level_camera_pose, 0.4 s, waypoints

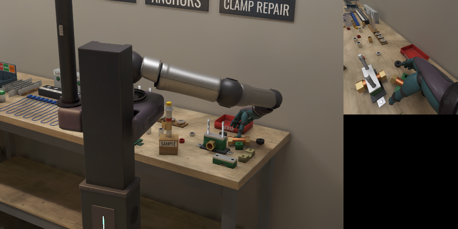R 273 892 2081, -47 88 -5, -10 0 99, 96, tips 15 -12 123, 21 106 124, 4 106 125, -12 107 122, -28 104 102. Base. Camera 969, 0 37 93, 100 0 0
R568723770453588495490500599096t500500500i500500500m500500500r500500500l500500500 B500500500

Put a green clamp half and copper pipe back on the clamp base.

R573726772453588502504500600096t501500500
